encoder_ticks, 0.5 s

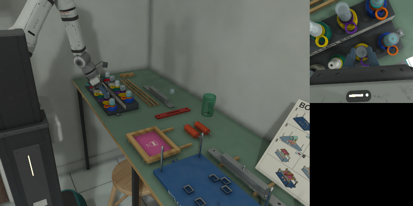R joints 62 32 136 -112 23 157, 189 -422 67, -16 -46 -87, -94 34 0, 28. Torso joints 527. Base. Camera -986 -26 631, 76 -46 -45, -50 -86 3
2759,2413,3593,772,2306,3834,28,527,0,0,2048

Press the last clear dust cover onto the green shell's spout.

2765,2376,3588,875,2286,3714,43,527,0,0,2048
